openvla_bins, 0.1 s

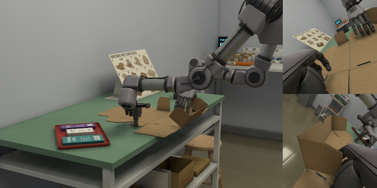R 242 93 2067, -4 98 19, -49 14 -86, 96, tips 15 -14 122, 26 106 124, 5 106 125, -16 106 122, -40 102 103. L -18 123 1886, 9 83 55, -6 55 -83, 37, tips 16 -11 114, 24 -82 116, 5 -44 74, -11 -40 66, -27 -38 59. Base. Camera 1379, 0 -98 -21

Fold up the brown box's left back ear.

128 128 128 128 128 128 237 128 128 128 128 128 128 128 128 128 128 128 128 128 128 128 129 125 127 128 128 128 94 128 128 128 128 128 128 128 128 128 128 128 128 128 128 128 128 128 128
